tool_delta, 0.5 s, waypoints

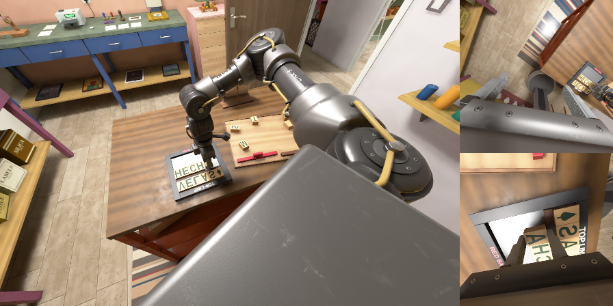R -98 582 411, 0 100 0, 39 0 -92, 42. L -549 175 166, 0 100 1, 73 0 69, 110. Base. Head -43 53. Camera 1489, -1 79 61, 100 1 0

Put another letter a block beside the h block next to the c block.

R495503511500500501491 L500500500500499501500 B500500500
